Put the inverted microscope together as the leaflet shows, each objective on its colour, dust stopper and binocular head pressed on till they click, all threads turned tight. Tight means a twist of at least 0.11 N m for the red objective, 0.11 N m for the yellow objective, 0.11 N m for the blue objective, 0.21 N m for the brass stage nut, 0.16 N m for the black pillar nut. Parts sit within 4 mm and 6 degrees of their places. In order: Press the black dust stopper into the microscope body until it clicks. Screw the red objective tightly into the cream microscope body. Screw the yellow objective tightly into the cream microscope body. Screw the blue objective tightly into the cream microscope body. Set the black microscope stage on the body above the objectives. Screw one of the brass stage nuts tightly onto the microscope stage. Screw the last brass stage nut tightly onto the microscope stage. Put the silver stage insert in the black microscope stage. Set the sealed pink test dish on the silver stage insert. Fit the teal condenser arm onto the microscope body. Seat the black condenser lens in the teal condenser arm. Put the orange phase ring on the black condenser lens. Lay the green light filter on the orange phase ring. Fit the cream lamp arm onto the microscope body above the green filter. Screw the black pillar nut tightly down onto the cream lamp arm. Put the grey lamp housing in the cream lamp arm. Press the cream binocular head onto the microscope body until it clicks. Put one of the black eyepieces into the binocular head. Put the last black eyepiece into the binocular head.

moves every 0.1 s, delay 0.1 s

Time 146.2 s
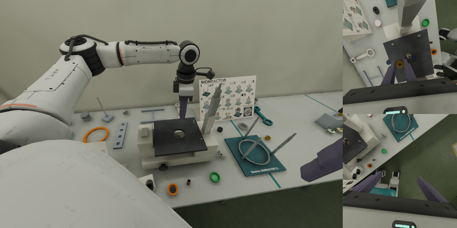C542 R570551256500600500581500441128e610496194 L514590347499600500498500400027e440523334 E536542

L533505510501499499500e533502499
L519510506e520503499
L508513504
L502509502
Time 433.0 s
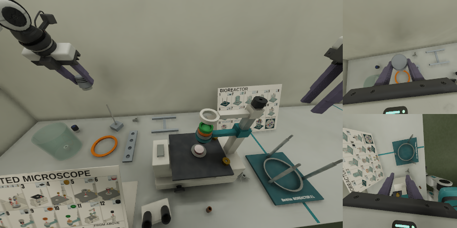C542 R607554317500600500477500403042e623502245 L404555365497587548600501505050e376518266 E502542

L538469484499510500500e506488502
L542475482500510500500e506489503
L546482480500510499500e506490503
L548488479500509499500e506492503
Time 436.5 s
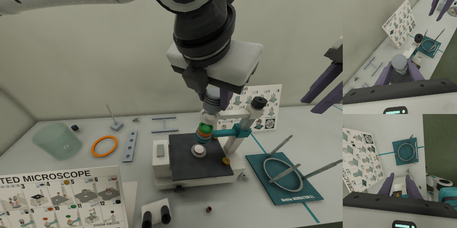C542 R607554317500600500477500403042e623503245 L528545311539582542573500432050e426494288 E502542

L500505501
L500505501
L500505500
L500505500
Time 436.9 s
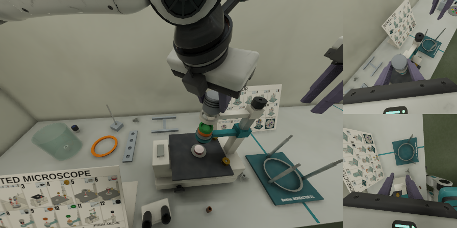C542 R607554317500600500477500403042e623503245 L528547311539582542573500432050e426495289 E502542

L500505500
L500506500
L500506499
L500505499
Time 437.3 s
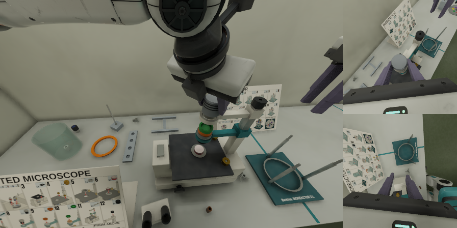C542 R607554317500600500477500403042e623503245 L528549311539582542573500432050e426496289 E502542

L500504499
L499505499
L499505500
L500504500
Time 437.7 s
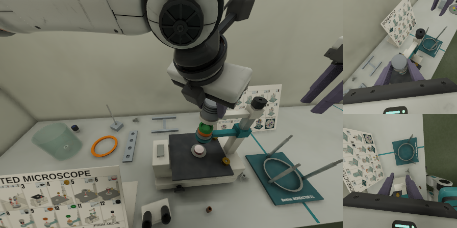C542 R607554317500600500477500403042e623503245 L528552311539582542573500432050e426497290 E502542

hold
hold
L500500500500500500500
hold
hold
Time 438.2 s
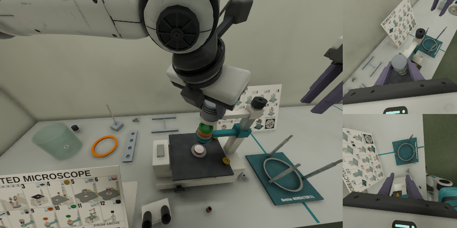C542 R607554317500600500477500403042e623503245 L528552311540581542573499432050e426497290 E502542

hold
L500500501500500500511
hold
hold
L500501500
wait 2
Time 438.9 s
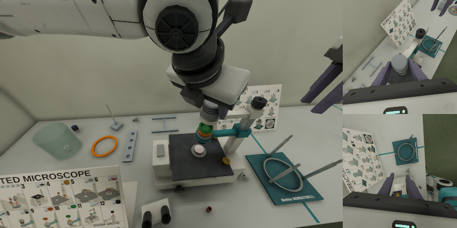C542 R607554317500600500477500403042e623503245 L528552311540581542573499432061e426497290 E502542

hold
hold
L500494500500500501500
L500486500
L500478499
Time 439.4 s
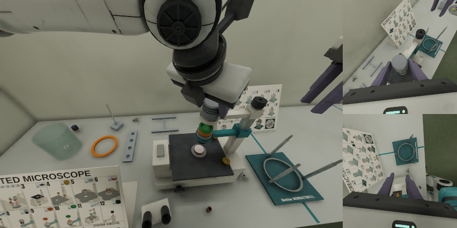C542 R607554317500600500477500403042e623503245 L528550311539582542573500432061e426497290 E502542

L499474500
L493479501499500501500
L483487502498499501500
L469492504497499501500
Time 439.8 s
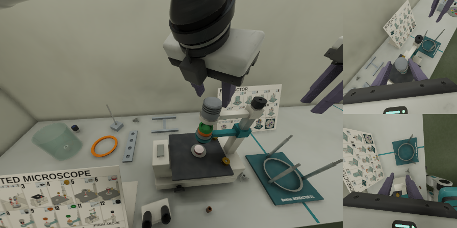C542 R607554317500600500477500403042e623503245 L524540311538583541574500432061e423494287 E502542

L456495506496498502500e464504492
L450496506496498502500
L447496506496498503500
L447496506495498503500
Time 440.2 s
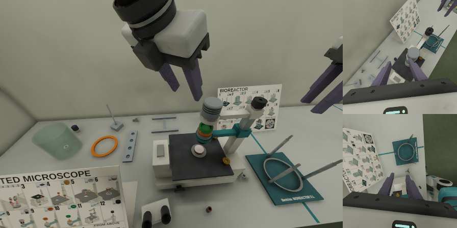C542 R607554317500600500477500403042e623503245 L506538313536585538575498434061e411496285 E502542

L447497506495498503497
L447498507496497503500e467510483
L447498507496497503496e469509481
L447499506495497503500e472511482
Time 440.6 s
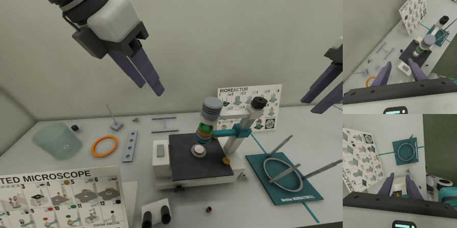C542 R607554317500600500477500403042e623503245 L482537316531589533577496437057e394502278 E502542

L447500506495497504497e475513483
L447501507496498504500e478512483
L447500507496498503500e480512483
L446501506496497503500e482511483
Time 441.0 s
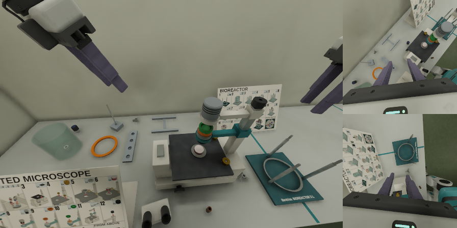C542 R607554317500600500477500403042e623503245 L458537319526592528580496440054e382508270 E502542

L446501506496497504495e485510485
L447501507496497504500e488509487
L447502507496497504500e490507488
L447504507496497504500e491507489
